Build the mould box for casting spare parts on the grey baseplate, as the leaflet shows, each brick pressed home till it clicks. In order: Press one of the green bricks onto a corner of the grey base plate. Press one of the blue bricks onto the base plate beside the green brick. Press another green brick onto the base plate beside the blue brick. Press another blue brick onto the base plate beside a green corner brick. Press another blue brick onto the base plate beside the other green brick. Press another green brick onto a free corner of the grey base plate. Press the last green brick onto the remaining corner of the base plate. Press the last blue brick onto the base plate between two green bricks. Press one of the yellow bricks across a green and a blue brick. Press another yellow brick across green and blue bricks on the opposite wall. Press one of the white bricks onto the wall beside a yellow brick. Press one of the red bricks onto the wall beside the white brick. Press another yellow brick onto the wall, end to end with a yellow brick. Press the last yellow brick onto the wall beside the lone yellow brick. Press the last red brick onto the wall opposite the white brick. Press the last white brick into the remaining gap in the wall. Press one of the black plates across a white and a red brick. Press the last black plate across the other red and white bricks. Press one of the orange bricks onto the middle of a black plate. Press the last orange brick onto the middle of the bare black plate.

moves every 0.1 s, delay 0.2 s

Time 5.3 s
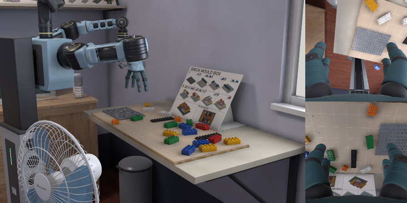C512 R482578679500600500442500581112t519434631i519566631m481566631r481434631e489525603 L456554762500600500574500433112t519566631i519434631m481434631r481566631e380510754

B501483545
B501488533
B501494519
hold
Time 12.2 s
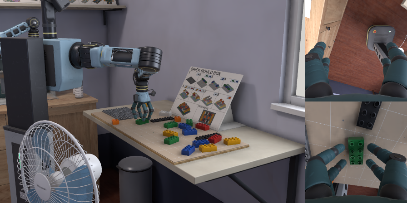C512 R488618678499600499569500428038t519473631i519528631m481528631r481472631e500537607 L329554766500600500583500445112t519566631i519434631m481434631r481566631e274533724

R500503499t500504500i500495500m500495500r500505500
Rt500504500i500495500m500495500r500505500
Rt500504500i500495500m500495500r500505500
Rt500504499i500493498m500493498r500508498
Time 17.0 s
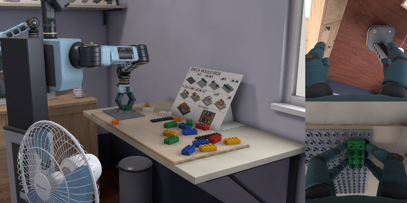C512 R462617745502600500586498552039t519472630i519528631m481528631r481473630e486537676 L329554766500600500583500445112t519566631i519434631m481434631r481566631e274533724

R531477447500519500500
R537485437499521501500 L501499498500500500500
R540492432499523501500
R540496430499523501500
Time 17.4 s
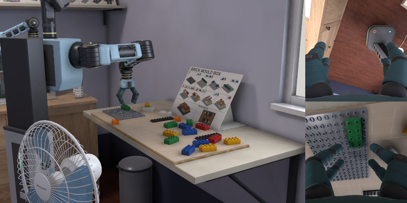C512 R469609733502600501593498536052t519466631i519534631m481534631r481465631e497531661 L328554766500600500583500445112t519566631i519434631m481434631r481566631e274533724

R540498429499523500500
R540500429499523501500
R541501429498523501500
R541501430498523501500
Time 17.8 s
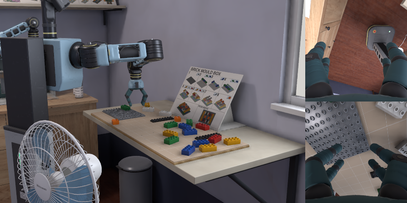C512 R483607709501600501599499510052t519466631i519534631m481534631r481465631e504531634 L328554766500600500583500445112t519566631i519434631m481434631r481566631e274533724

R540501430498523500500
R540500430499523500500
R540500429499523500500
R540500429499523500500
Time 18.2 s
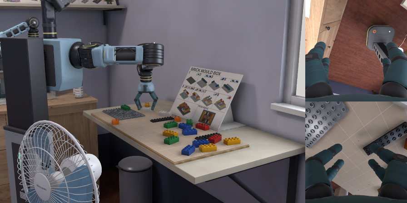C512 R497607686500600500599500483052t519466631i519534631m481534631r481465631e500535608 L329554766500600500583500445112t519566631i519434631m481434631r481566631e274533724

R540501429499523500500e465515445
R540501429498523500500e464516451
R540501430499523500500
R540501430499523500500
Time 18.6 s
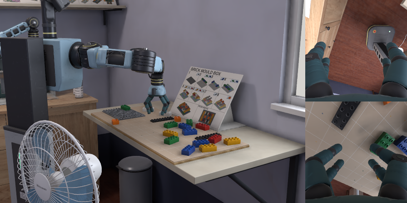C512 R511607662500600501590500457052t519466631i519534631m481534631r481465631e489540587 L329554766500600500583500445112t519566631i519434631m481434631r481566631e275533724

R540500429499523500500e470509473
R540500429499523500500e474509479
R540500429499523499500
R540501429499523499500
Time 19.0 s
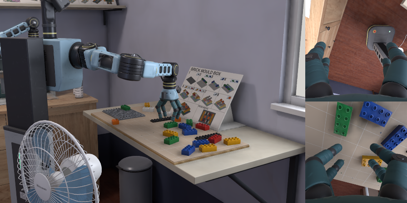C512 R525607638499600501576501434052t519466631i519534631m481534631r481465631e478543577 L329554766500600500583500445112t519566631i519434631m481434631r481566631e275533724

R540501429499523499500e493502495
R540502430499523500500e498502499
R538503433499522500500e504502503
R534504439499520499500e507501505
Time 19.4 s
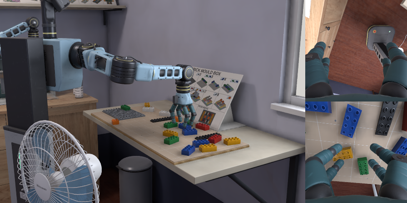C512 R538607614499600501555501417052t519466631i519534631m481534631r481465631e474544574 L329554766500600500583500445112t519566631i519434631m481434631r481566631e275533724

R526506452498516499500
R518507466498511499500
R510506481499507499500
R505503491
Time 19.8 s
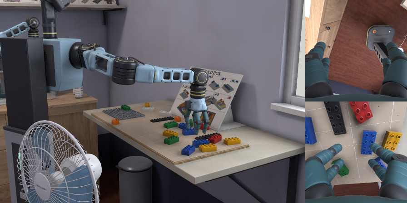C512 R549609595499600501535501406052t519466631i519534631m481534631r481465631e477544576 L329554766500600500583500445112t519566631i519434631m481434631r481566631e275533724

L499500500
hold
hold
hold
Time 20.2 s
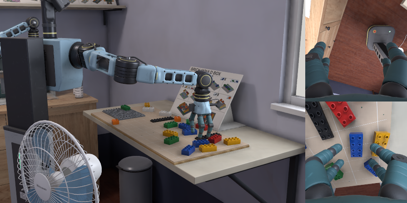C512 R551610592500600501531501405052t519466631i519534631m481534631r481465631e478544577 L329554766500600500583500445112t519566631i519434631m481434631r481566631e275533724

hold
hold
R499499500
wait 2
R500509501t500505500i500495500m500495500r500505500
R501518501500499500500
R502523501m500495500r500505500
R501521500t500505500i500495500m500495500r500505500
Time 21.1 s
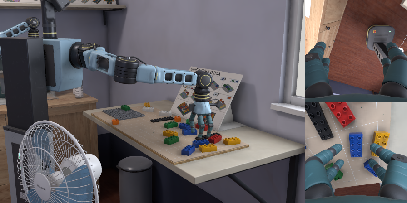C512 R551612592500600500531501405048t519468631i519533631m481533631r481467631e478544577 L329554766500600500583500445112t519566631i519434631m481434631r481566631e275533724

R500516500t500505500i500495500m500495500r500505500
R499511500m500495500r500506500
R499506500t500504500i500495500m500495500r500506500
Rt500504500i500495500m500495500r500506500
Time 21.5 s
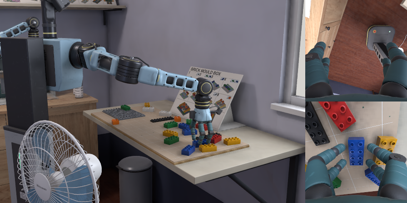C512 R552619592499600500532500405037t519474631i519527631m481527631r481472631e480544579 L329554766500600500583500445112t519566631i519434631m481434631r481566631e275533724

Rt500504500m500495500r500506500
Rt500504500i500495500m500495500r500506500
Rt500504499i500493498m500493498r500508497
Rt500513495i500478492m500478491r500523491
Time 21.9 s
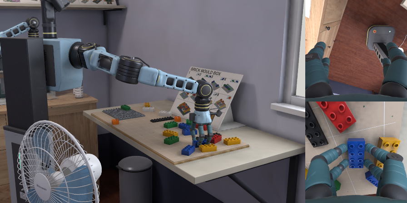C512 R552620592500600500532500405029t519478631i519523631m481523631r481478632e480544579 L329554766500600500583500445112t519566631i519434631m481434631r481566631e275533724

R498494501500501500500t500522490i500466483m500465482r500535481
R497484503500503500500t500524488i500462479m500462478r500538478e495502496
R490475515500507500500
R480471532500511500500t500522490
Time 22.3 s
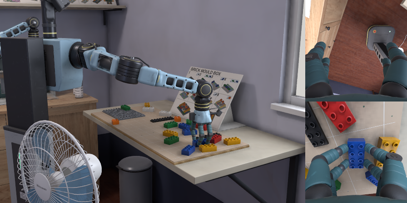C512 R552618593500600500531500405025t519480630i519522631m481521631r481480631e479545578 L329554766500600500583500445112t519566631i519434631m481434631r481566631e275533724

R470474550499515500500e487499490
R463481562500518500500e492501494
R459488569500519501500e497501498
R456494572501520501500e504500503
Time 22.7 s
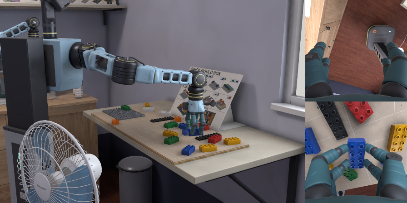C512 R544610607501600500515499401025t519480629i519521631m481521631r481480631e475545575 L329554765500600500583500445112t519566631i519434631m481434631r481566631e275533724

R455498573501520501500e510498507
R455500573501520501500e517497513
R455500573501520501500e524495520
R455499573501520501500e529493526
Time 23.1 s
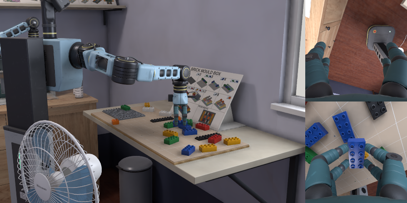C512 R529608632501600499492499400025t519480629i519521631m481521631r481480631e477544576 L329554766500600500583500445112t519566631i519434631m481434631r481566631e275533724

R455500573501519501500e533489532
R455500572501519501500e536487540
R455500572501520501500
R455500572501520501500
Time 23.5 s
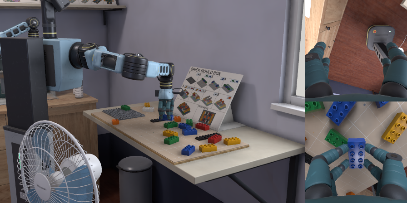C512 R514608657501600499469500405025t519480629i519521631m481521631r481480631e488541587 L329554766500600500583500445112t519566631i519434631m481434631r481566631e275533724

R455500572501520502500
R455500572501520501500
R454500573501520501500
R454499573502520501500e512482583
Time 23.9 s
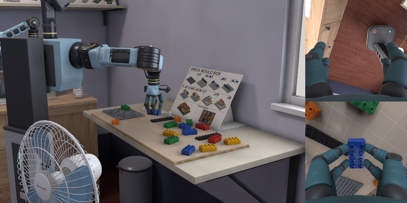C512 R500608682500600499447499415025t519480629i519521631m481521631r481480631e501534609 L329554766500600500583500445112t519566631i519434631m481434631r481566631e275533724

R454500572502519501500e504487582
R455500572502519501500e495491582
R456501570501519501500
R457503567501519501500
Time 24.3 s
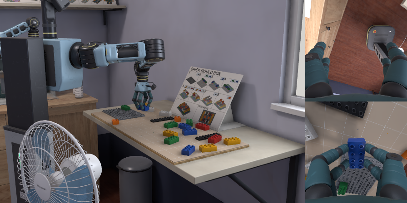C512 R485608707500600499429499429025t519480629i519521631m481521631r481480631e503529637 L329554766500600500583500445112t519566631i519434631m481434631r481566631e274533724

R463505558502516500500
R471508543502512500500
R482508527502508500500
R491505513
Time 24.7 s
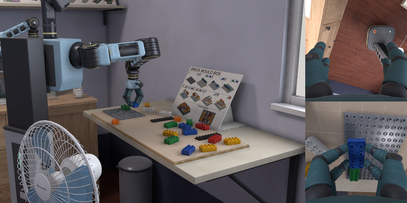C512 R473610728500600499417499444025t519480629i519521631m481521631r481480631e497530660 L328554766500600500583500445112t519566631i519434631m481434631r481566631e274533724

hold
hold
hold
hold
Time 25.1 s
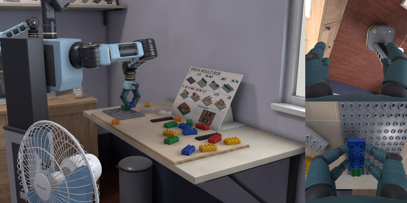C512 R470611732499600501415500447025t519480629i519521631m481521631r481480631e495531663 L328554766500600500583500445112t519566631i519434631m481434631r481566631e274533724

hold
hold
R501499498
hold
R501499498
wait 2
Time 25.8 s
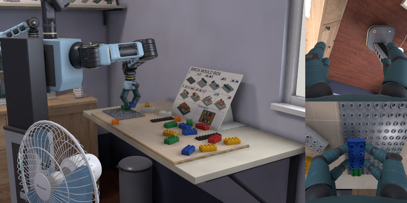C512 R471611732499600501415500447025t519480629i519521631m481521631r481480631e496531663 L328554766500600500583500445112t519566631i519434631m481434631r481566631e274533724

R501504499499500501500
R502508499499500502500
R501511499t500521492i500462479m500462478r500536480
R500512499
R500511499
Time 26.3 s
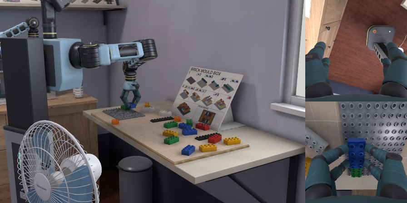C512 R471613732498600500415498447025t519480629i519521631m481521631r481480631e495532663 L328554766500600500583500445112t519566631i519434631m481434631r481566631e274533724

R499509500500500500500
R499507500
R500507499
R500508499
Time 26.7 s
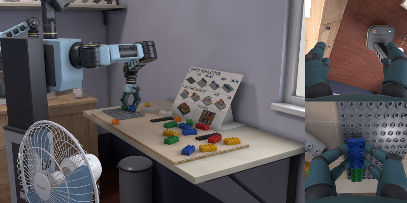C512 R471617732498600500415498447025t519480630i519521631m481521631r481480631e495534664 L328554766500600500583500445112t519566631i519434631m481434631r481566631e274533724

R501509498
R500511498
R501515498
R501515499t500523490i500464480m500463480r500537479
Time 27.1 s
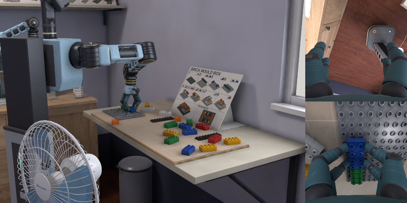C512 R471618732498600500415498447025t519480630i519521631m481521631r481480631e495535665 L328554766500600500583500445112t519566631i519434631m481434631r481566631e274533724

R501513499
hold
hold
R501506498t500518493i500471487m500471486r500529486
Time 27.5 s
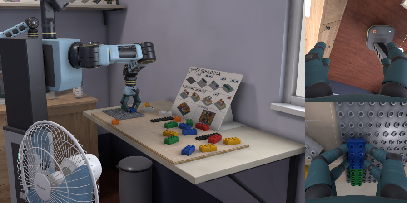C512 R471619732498600500415498447024t519480630i519521630m481521631r481480631e494536665 L328554765500600500583500445112t519566631i519434631m481434631r481566631e275533724

R501501498t500506498i500490497m500489497r500511497
R501500498t500499500i500501500m500501500r500499500
R501498498t500497500i500503500m500503500r500497500
R501490497500501500500t500495500i500504500m500504500r500495500
R505480494500503500500t500487501i500511500m500511500r500486500
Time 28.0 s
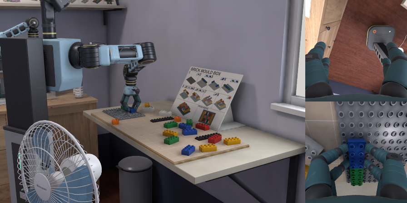C512 R471619732498600499415498447028t519479630i519523631m481523631r481479631e495535665 L328554766500600500583500445112t519566631i519434631m481434631r481566631e275533724

R519472483500506500500e510482480
R534471471500509500500t500492501m500508500r500491500
R550477459500512500500i500503500m500503500
R558485452500514500500
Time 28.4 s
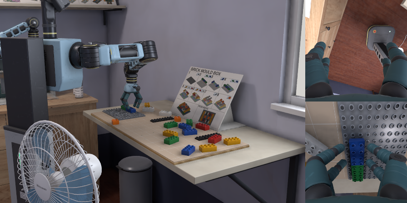C512 R474612729498600500413498451049t519467631i519532631m481532631r481467631e498530658 L328554766500600500583500445112t519566631i519434631m481434631r481566631e274533724

R563492448500515500500
R564497447499515499500
R564499447499515499500
R564500446499514499500
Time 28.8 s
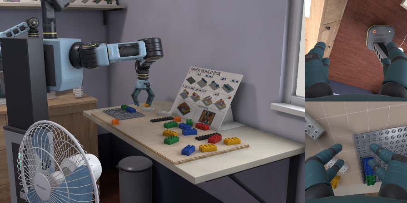C512 R494607714498600501406498466052t519466631i519534631m481534631r481466631e503529638 L329554766500600500583500445112t519566631i519434631m481434631r481566631e274533724

R564500447499514499500
R565500446499515499500e496504460
R565501446499515499500e495502466
R564501447499515499500
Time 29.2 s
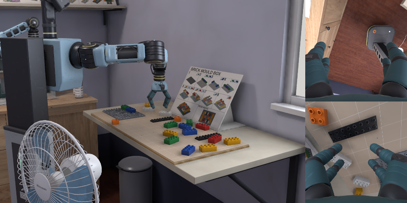C512 R516607696499600501402499482052t519466631i519534631m481534631r481466631e503532621 L329554766500600500583500445112t519566631i519434631m481434631r481566631e274533724

R561503450499514499500
R556505453499513498500
R544507462499510498500
R531508473499508499500
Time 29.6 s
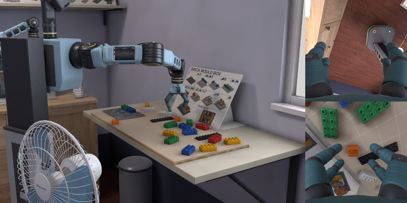C512 R537608678499600501400499500052t519466631i519534631m481534631r481466631e502533613 L329554766500600500583500445112t519566631i519434631m481434631r481566631e274533724

R518506485
R508503493500502499500
hold
hold
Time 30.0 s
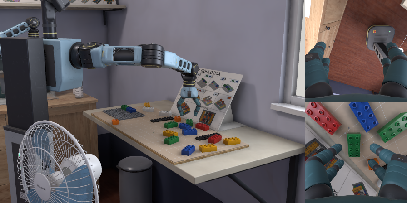C512 R548610670499600500400499508052t519466631i519534631m481534631r481466631e502534612 L329554766500600500583500445112t519566631i519434631m481434631r481566631e274533724

hold
hold
hold
hold
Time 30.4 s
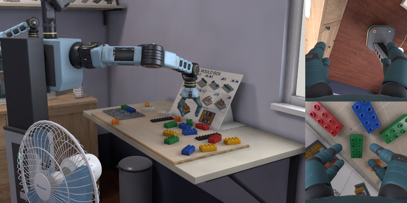C512 R548610669500600500400500508052t519466631i519534631m481534631r481466631e502534612 L329554766500600500583500445112t519566631i519434631m481434631r481566631e274533724

R498499500
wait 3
R499509500t500505500i500495500m500495500r500505500
R499519500
R500523500t500505500m500495500
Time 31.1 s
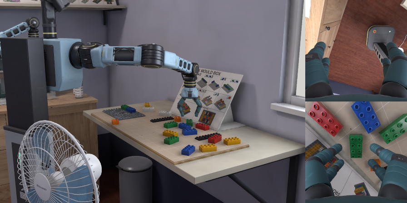C512 R548610670500600500400500508051t519466631i519534631m481534631r481466631e502534612 L329554766500600500583500445112t519566631i519434631m481434631r481566631e274533724

R500521499t500505500i500495500m500495500r500505500
R499517499t500505500i500495500m500495500r500505500
R499512499t500505500m500495500r500505500
Rt500505500i500495500m500495500r500505500
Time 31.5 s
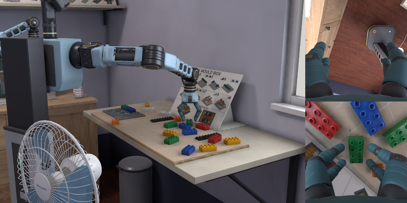C512 R548618670500600500400500508040t519472631i519528631m481528631r481471631e502536615 L329554766500600500583500445112t519566631i519434631m481434631r481566631e274533724

Rt500505500i500496500m500495500r500505500
Rt500505500i500496500m500495500r500505500
Rt500500501i500496500m500495500r500505500
Rt500504498i500493498m500493498r500507498
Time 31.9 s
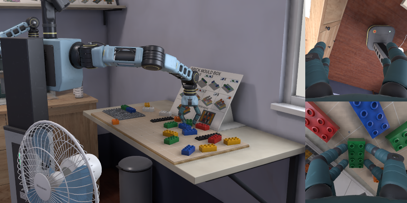C512 R548620670500600500400500508029t519478631i519524631m481523631r481477631e502536615 L329554766500600500583500445112t519566631i519434631m481434631r481566631e274533724

Rt500514494i500478492m500478491r500521492
R498495500t500524489i500466483m500466482r500534483
R496485501500498500500t500526488i500463480m500462479r500537479
R486476508500495500500t500524489m500463479
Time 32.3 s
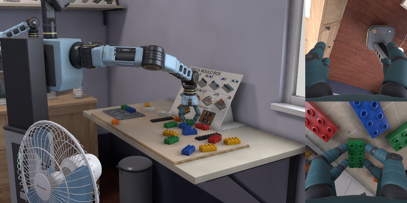C512 R548620670500600500400500508026t519480630i519522631m481521631r481479631e502536615 L329554766500600500583500445112t519566631i519434631m481434631r481566631e274533724

R471471519500490500500r500536480
R456473530500487500500
R444480539500485500500e501493507
R437488544500484501500e503490516
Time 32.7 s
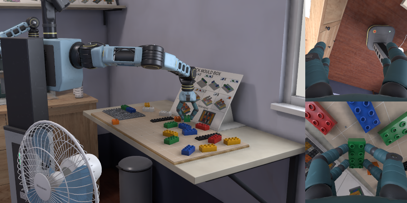C512 R542612674500600500400500501025t519481630i519522630m481521631r481480630e502534612 L329554766500600500583500445112t519566631i519434631m481434631r481566631e274533724

R433494545500483501500
R432497545500483501500
R432499545500483502500
R432500546500483502500
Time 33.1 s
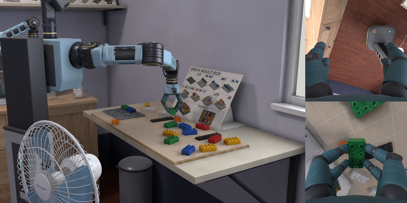C512 R521608689501600500402501482025t519481630i519522630m481521631r481480630e503532619 L329554766500600500583500445112t519566631i519434631m481434631r481566631e275533724

R432501546500483502500
R433502545501484501500e498495551
R436503542501485501500e494494553
R446505535501487501500
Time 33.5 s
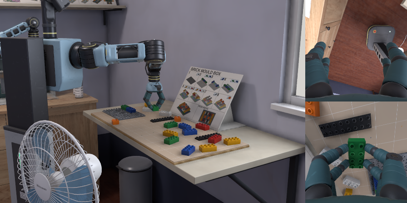C512 R498608705500600499407500463025t519481630i519522630m481521631r481480630e504530635 L329554766500600500583500445112t519566631i519434631m481434631r481566631e274533724

R459508526501489501500
R474507516501493501500
R487505508501496501500
R495502502
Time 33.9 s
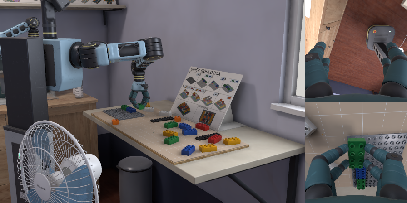C512 R481610717500600500414500449025t519481630i519522630m481521631r481480630e501529648 L328554766500600500583500445112t519566631i519434631m481434631r481566631e274533724

hold
hold
hold
hold
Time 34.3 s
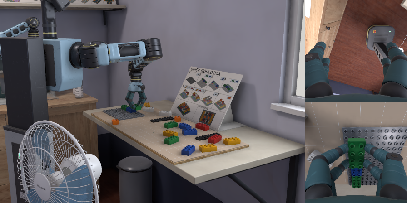C512 R479611718499600500415499448025t519481630i519522630m481521631r481480630e501530649 L328554766500600500583500445112t519566631i519434631m481434631r481566631e274533724

hold
hold
R501500498
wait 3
R500503499499499501500
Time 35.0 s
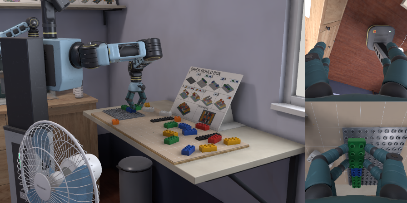C512 R479611718499600500415499448025t519481630i519522630m481521631r481480630e501530649 L329554766500600500583500445112t519566631i519434631m481434631r481566631e274533724

R501507498499498501500
R501510499
R500512499
R499511500500499500500
R499510500
